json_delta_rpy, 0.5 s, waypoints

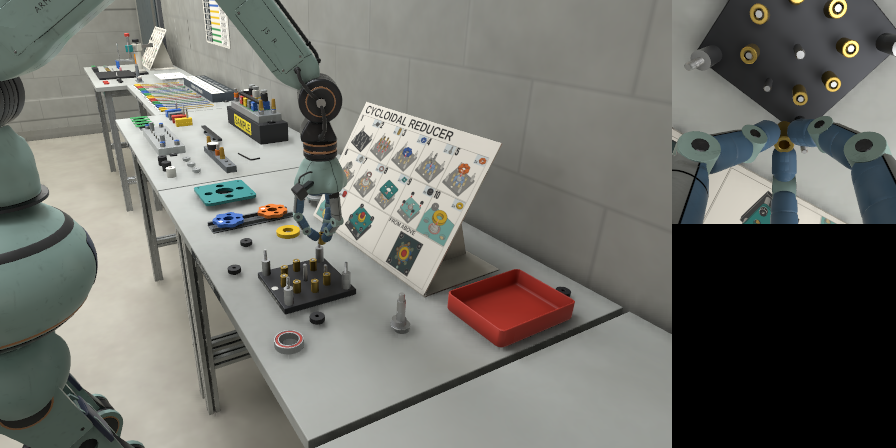R 434 -299 891, 0 0 -100, 8 100 0, 8, tips 0 -12 146, 11 5 146, -11 6 146. Base. Camera -131 -946 1305, 62 67 -42, 73 -68 0

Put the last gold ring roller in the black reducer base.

{"arm": {"position": {"x": -15.5, "y": -22.4, "z": -25.5}, "rotation": {"roll": -0.1, "pitch": 0.1, "yaw": -3.2}, "grip": 0.00, "thumb": {"thumb_x": 0.0, "thumb_y": 9.4, "thumb_z": -4.8}, "index": {"index_x": -12.3, "index_y": -6.8, "index_z": -7.1}, "middle": {"middle_x": 12.5, "middle_y": -7.5, "middle_z": -7.5}}, "base": {"forward": 0.1, "left": -0.2, "turn_left": 0.0}}
